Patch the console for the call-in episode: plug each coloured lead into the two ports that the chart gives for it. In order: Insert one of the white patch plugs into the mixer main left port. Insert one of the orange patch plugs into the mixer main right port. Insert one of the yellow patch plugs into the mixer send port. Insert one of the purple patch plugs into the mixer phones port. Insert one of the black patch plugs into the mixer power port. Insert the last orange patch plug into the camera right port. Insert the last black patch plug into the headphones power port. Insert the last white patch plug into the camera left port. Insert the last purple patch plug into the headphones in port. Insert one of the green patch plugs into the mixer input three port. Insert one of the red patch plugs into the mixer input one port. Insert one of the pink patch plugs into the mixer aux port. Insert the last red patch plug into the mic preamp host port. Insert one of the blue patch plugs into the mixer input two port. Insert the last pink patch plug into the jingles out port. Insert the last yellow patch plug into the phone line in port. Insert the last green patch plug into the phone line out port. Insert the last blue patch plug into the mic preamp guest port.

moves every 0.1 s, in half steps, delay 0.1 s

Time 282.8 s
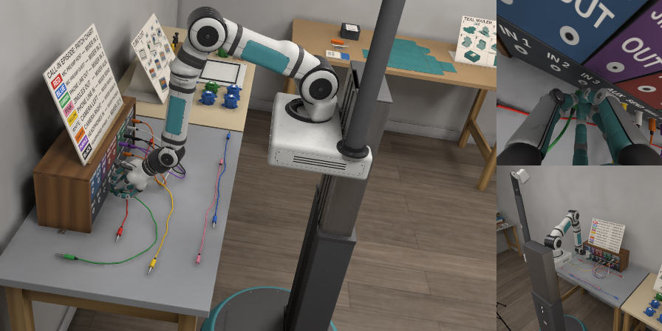C533 R430776612432572514540521589002t500493644i509498644m502505643r495514646l488491645e491631606

Rt500513491i478507483m490484486r513476481l520513484
Rt500511493i480506486m492487489r511478484l517512487
Ri481505487r511479484l518510487
R499498503t500504496i489503492m497494494r506485490l511508492
Rt500490501i504498499m506507501r497498497l497503499
R496496501t500483502i515494502m513516504r490508500l488499502
Ri515495502m513517505r489509501l486499502
R501496502498498501500t500487502r489509501l486500502
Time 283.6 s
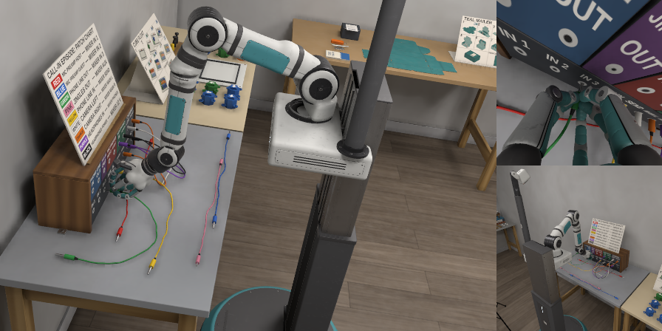C533 R430776612432572514540521589012t500486644i514495644m506509642r492516645l484490645e491631606

R503496503r494505501l492501501
R505494502501496502500r498501500l498502500
R506494500501494504500r501499500l501501500
R509494501501492504500
R509496501500490504500
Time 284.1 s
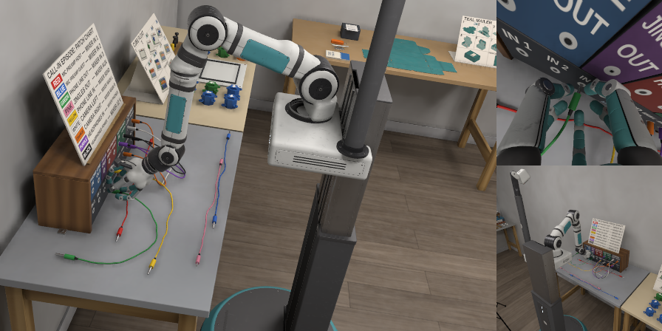C533 R430775612430571512537522590039t500473646i525492646m516522647r483523647l473491647e492630607

R509500501500490504500
R509502501500492504500
R505502502
R503502501501496502500
hold
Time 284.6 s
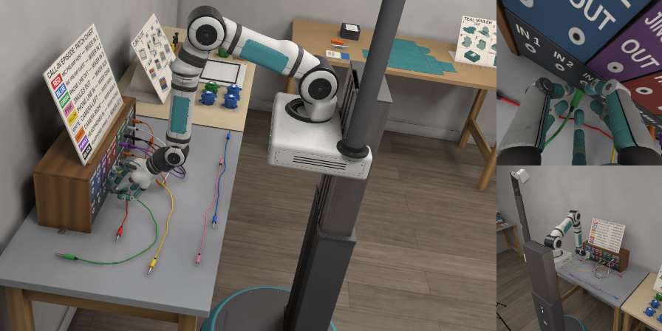C533 R431775611427568507530523593039t500473646i526492646m516522647r484522647l474491647e491632609

hold
hold
R505498502t500502500i497501500m498497500r502497500l503501500
R509498501t500506500i494502500m496494500r504495500l507502500
R509498501499502503500t500509501i491503500m494492500r506492500l510503500
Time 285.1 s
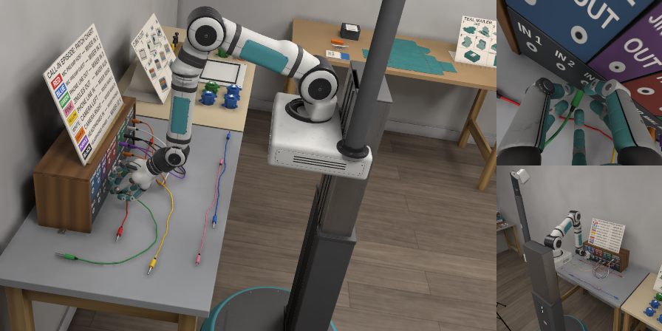C533 R432776611427568506529522593034t500475646i524492647m514520647r485520647l476492647e491632609

R509498501t500511501i489504500m493491500r507491500l511504500
R509500501t500511500i489503500m494491500r507491500l511504500
R507502502501500502500t500506497i491503496m494492496r506492496l509503496
R505502502m496494495l507503495
R504502500
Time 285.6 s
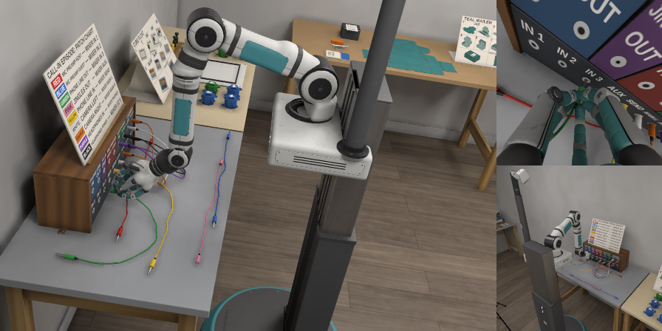C533 R433776611426567507529523593010t500487646i511496646m507510646r493512647l487494647e491633608

R504502500t500505499i493502497m496494497r504492496l509505496
R505502502t500506499i492503497m495493497r505491496l510505496
Rt500506498i492503496m495493496r505490495l510506495
Rt500506497i491503495m494492495r505489494l511506494
R501496502499500498500t500503498i495502497m497496497r503493496l507504496
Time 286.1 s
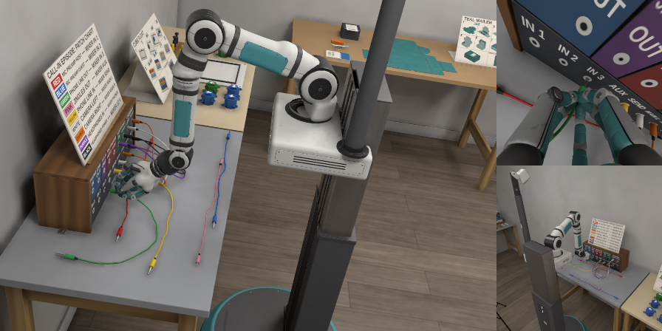C533 R434777611426567507529523593006t500489645i509497645m506508645r494511646l489494646e490634608

R499494503499500496500t500502499m497496498
R497494503500500496500
R494494502500498496500i495502498
R490494502
R486492503
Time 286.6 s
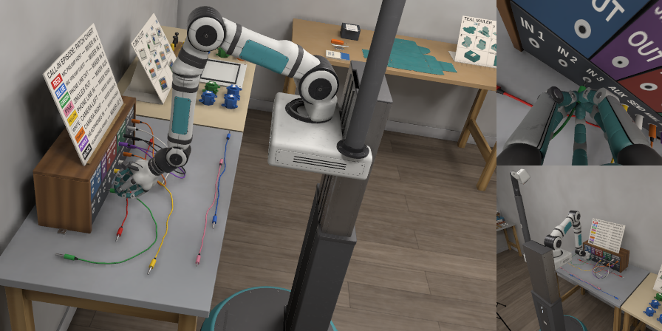C533 R433776611428570506529522593007t500488645i510496645m506508645r494512646l488494646e491632609

R482494504t500503498i495502497
R480496503t500504498i494502496m496494496r504491495l509505495
R482496503t500505497i492503495m495493495r505490494l510505494
R480494503t500506497i492503495m495492495r506489494l512506493
R476494505t500506497i491503494m494492494r507488493l513506492
